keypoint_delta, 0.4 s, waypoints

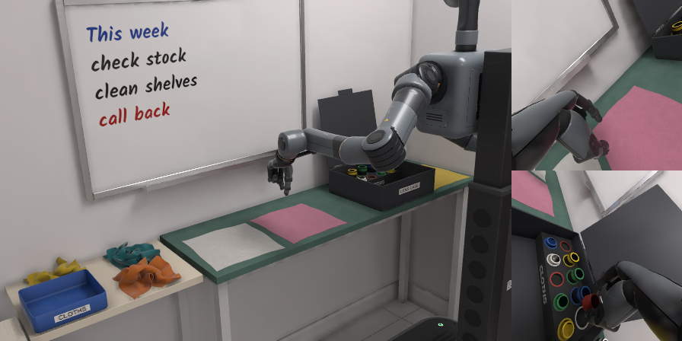R 501 583 2033, 4 96 27, -95 -5 30, 14, tips 17 24 124, 25 64 125, 6 45 63, -14 42 57. L 64 598 1653, 0 100 2, 41 2 -91, 20, tips 17 -21 124, 26 -71 125, 6 -44 75, -13 -40 67. Base. Camera 740, -1 30 95, 100 5 0

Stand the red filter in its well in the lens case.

R450524454478499507503500494t503513497i499488497m500500500r500500500 L500500500t500500500i500501500m500500500r500500499 B500500500
